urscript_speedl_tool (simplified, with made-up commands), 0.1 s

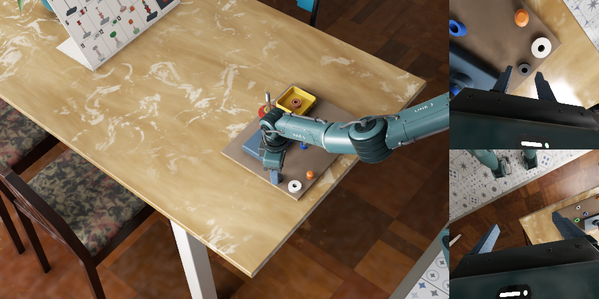R 507 1209 1312, 0 100 0, -79 0 -61, 110. L 1 1534 1144, -1 100 0, -25 0 -97, 48. Camera 1573, -7 78 63, 100 9 0

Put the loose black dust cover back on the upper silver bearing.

right: speedl(in_tool([0.000, 0.000, 0.000, 0.00, 0.00, 0.00]), a=5)
right: rq_move(0)
left: speedl(in_tool([-0.001, 0.001, 0.042, 0.00, 0.00, 0.00]), a=5)
left: rq_move(144)
